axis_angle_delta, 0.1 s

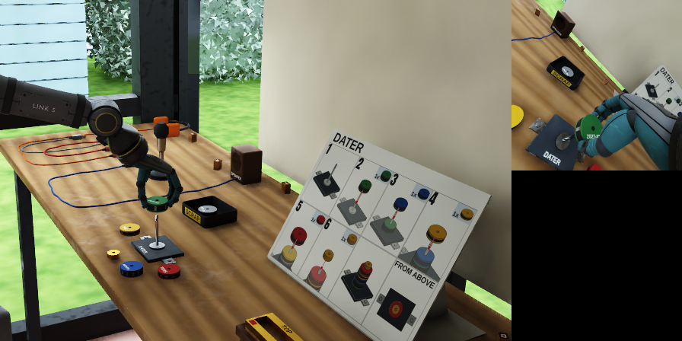R 470 -179 911, 0 -1 -100, 93 -38 0, 37, tips 13 12 105, 20 62 105, 6 62 106. Base. Camera -360 -1284 1459, 67 67 -33, 71 -70 4

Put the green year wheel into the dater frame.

position: 0.0 0.0 -1.1; rotation: -0.45 -0.82 -0.37 0.1; gripper: 2.2; thumb: 0.1 1.1 -0.1; index: -0.1 -0.5 -0.1; middle: 0.0 -0.6 -0.1
base: 0.0 0.0 0.0
